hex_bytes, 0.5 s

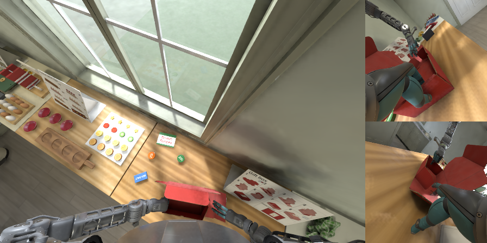R 279 927 -246, -2 98 22, -94 -9 32, 96, tips 26 6 127, 26 143 97, 4 136 116, -18 145 97. L -111 912 -188, 16 97 19, -98 13 14, 0, tips 15 -33 123, 17 -52 125, 7 -45 63, -10 -43 55. Base. Head 0 69. Camera 963, 0 93 36, 100 0 0

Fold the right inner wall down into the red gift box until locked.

86898A8818437F67F201182A800800800800800800800800800800800800800800800800800FFF800800800800800800800800800800800800800800800800800
